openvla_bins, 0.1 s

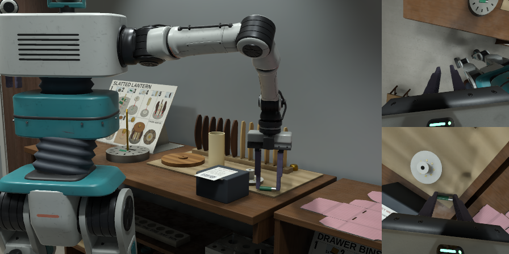R 237 178 1466, 0 98 19, 97 5 -23, 49. L -613 -149 1661, 0 98 19, 92 8 -38, 30. Base. Camera 482, 0 -98 -19

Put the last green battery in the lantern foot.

126 118 129 128 128 128 80 128 128 128 128 128 128 59 128 128 128
